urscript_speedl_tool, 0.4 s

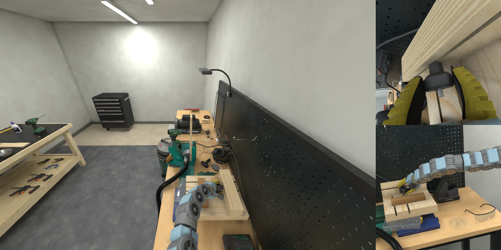R 201 749 528, 64 55 54, 1 70 -72, 47. Base. Camera 1812, 0 48 88, 100 0 0

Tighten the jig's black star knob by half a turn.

speedl(in_tool([0.000, 0.000, 0.000, 0.00, 0.01, 0.01]), a=5)
rq_move(94)
set_base([0.000, 0.000, 0.000])
